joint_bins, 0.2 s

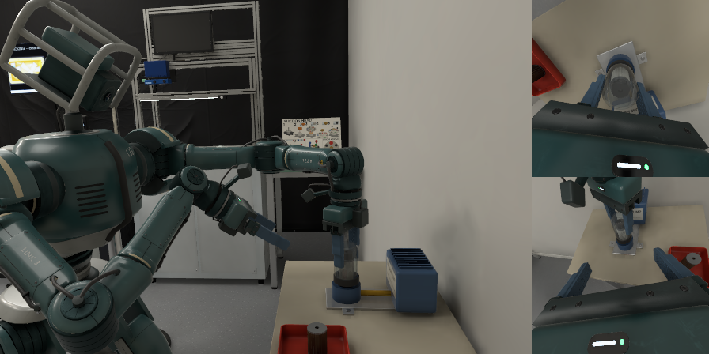R joints 61 10 -64 116 -153 83 46, 457 107 169, 64 51 -58, 62 -78 0, 110. L joints 89 28 -85 66 -93 94 -157, 584 194 101, 1 0 -100, 25 97 0, 52. Torso joints 337. Base. Camera 814 -642 457, -44 88 -20, 90 44 -4

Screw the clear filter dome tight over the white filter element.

128 128 128 128 128 128 128 255 128 128 128 128 128 128 104 98 128 128 128 128
